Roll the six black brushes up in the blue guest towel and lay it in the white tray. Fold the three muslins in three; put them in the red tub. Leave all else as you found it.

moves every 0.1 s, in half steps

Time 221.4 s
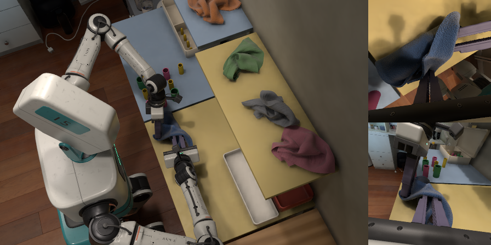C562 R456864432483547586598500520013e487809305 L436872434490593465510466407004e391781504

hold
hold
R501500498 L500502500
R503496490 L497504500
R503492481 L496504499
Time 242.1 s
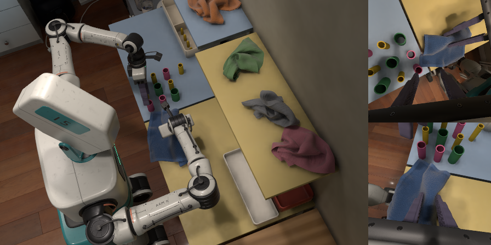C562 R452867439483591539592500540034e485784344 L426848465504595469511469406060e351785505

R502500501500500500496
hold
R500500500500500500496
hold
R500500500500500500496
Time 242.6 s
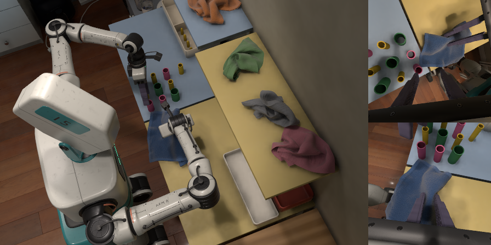C562 R452867439483591539592500540022e485784345 L426848465504595469511469406060e351785505

hold
R500500500500500500496
hold
R500500500500500500496
hold
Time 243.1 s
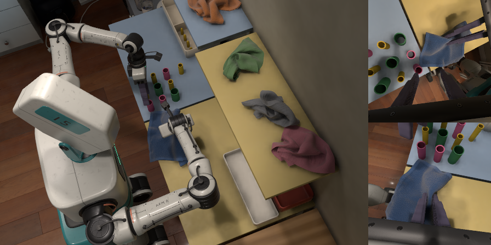C562 R452867440483591539592500540016e485784345 L426848465504595469511469406060e351785505

R500500500500500500496
hold
R500500500500500500496
hold
hold
hold
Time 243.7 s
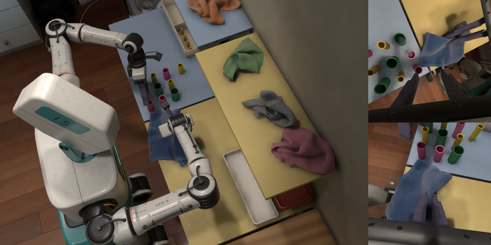C562 R452867440483591539592500540012e485784345 L426848465504595469511469406060e351785505

R501508498496500499494
R501514498491500498494
R501518498488500495495
R500520497488500495537
R500518494488500495500e487490528
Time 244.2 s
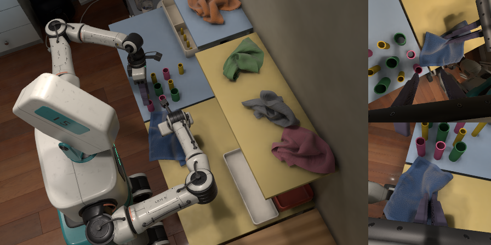C562 R453869440486593533592500540009e484784349 L426848465504595469511469406060e351785505

R500518494487498494540e485492530
R500518494485498496540
R500510494488500495534
R498504496488500495500
R500504497488500495500
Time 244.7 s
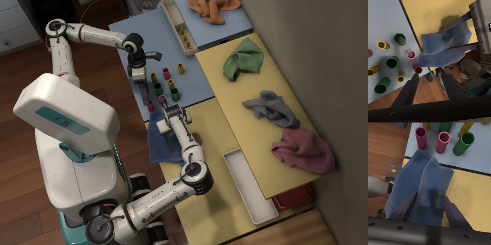C562 R453872438490597522592500540071e480782355 L426848465504595469511469406060e351785505

R500508497488500495500
R503512497490500494500
R501516496490500494500
R501516496488500495500
R502518494488500495500
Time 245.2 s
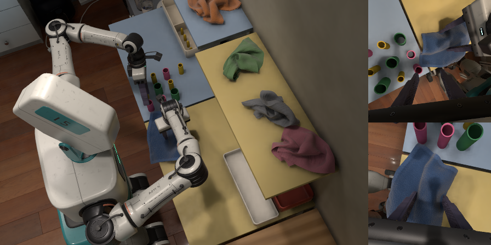C562 R453874438495599512592499540071e476783361 L426848465504595469511469406060e351785505

R502522491487500497500
hold
hold
hold
hold
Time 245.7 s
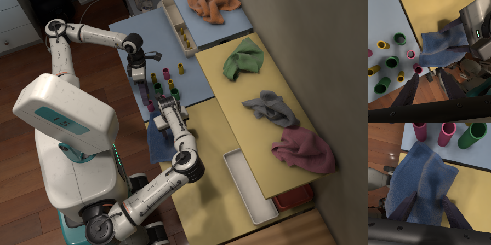C562 R453875438498600508591498541071e474782364 L426848465504595469511469406060e351785505

hold
hold
hold
R501482490
R503448487496502505500e507468485
R506434484509502508500e526458454
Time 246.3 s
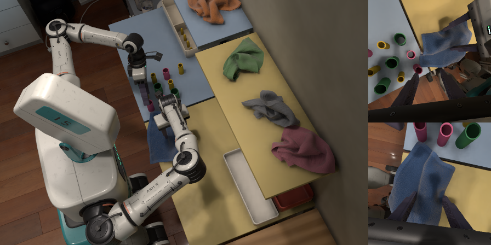C562 R454868436497600508592499540071e475779363 L426848465504595469511469406060e351786505

R506436474522502511500
R516448456527502512500
R522460443528502513500 L501502496502502501474
R524470434528500513500 L501510477507502504500
R526478430527500515500e531514358 L502518454513504506500
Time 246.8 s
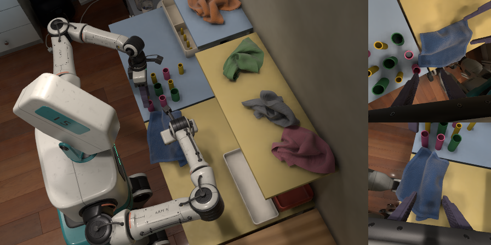C562 R459856422487593534592499539071e488775333 L427849462502596473510472404060e353784505

R528488430528502513500e517524357 L501526446516504506500
R530494428529504512500e502536352 L503530447516504506500e574464505
R528496427531502513500e487544352 L503532450516506506500e587460500
R528496427530502515500 L505536454517506504500
R530500428528504513500 L502542457516506503500
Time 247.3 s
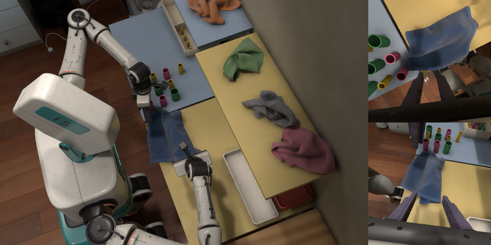C562 R467854402477578559593500536071e487784293 L427858448495599489506489401034e375775506

R529500432525504511500 L502544460514508502500
R518500457516502506500 L503548463513508503500
R507502485 L503546469512508502500
L503530484507504501500
hold
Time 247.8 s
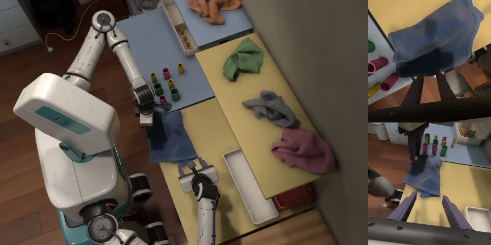C562 R470854395475570566594500535071e479791277 L428869440493600500501500400034e397774501

hold
hold
R500500500 L500500500
L500502500
L498514496
L497526495e516506493
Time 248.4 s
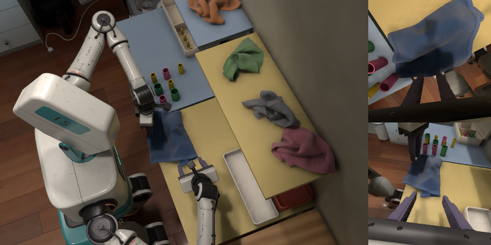C562 R470854395475571566594500535071e479791277 L428870440493600499501499400034e398775501

L495532493
L497530495
L497522497
L498512499
L501508498
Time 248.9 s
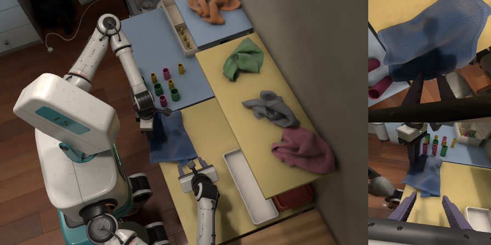C562 R470854395475571566594500535071e479791277 L427876439493600499501499400034e401777500

L500508500
L500508500
L500508500
hold
hold
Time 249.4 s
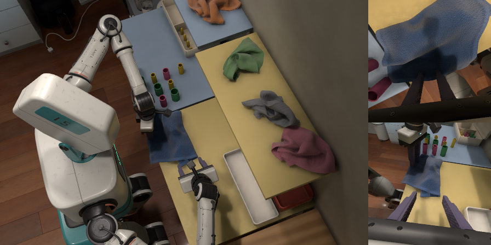C562 R470854395475571566594500535071e479791277 L427878439493600500501500400034e402778500

L500504500500500500495
L499504502
hold
hold
hold
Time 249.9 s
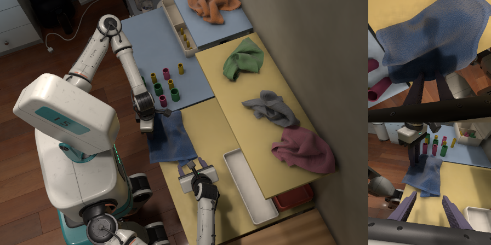C562 R470854395475571566594500535071e479791277 L427878439494600500501500400029e401778500

hold
L499504502500500500496
L500504503
hold
hold
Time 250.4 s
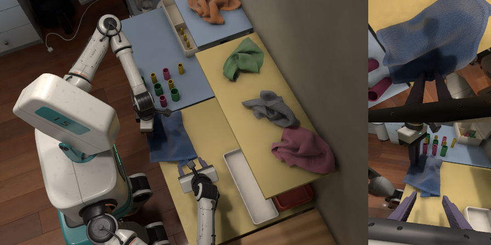C562 R470854395475571566594500535071e479791277 L427877439494600499501500400025e401778500

L500504503502500501495
L499504504
hold
L499504504500500500496
hold
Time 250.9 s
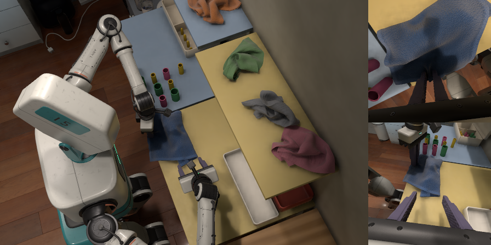C562 R470854395475571566594500535071e479791277 L427877439494600500500500400016e401778500

hold
L499504504500500500496
hold
hold
L499506504502500501496
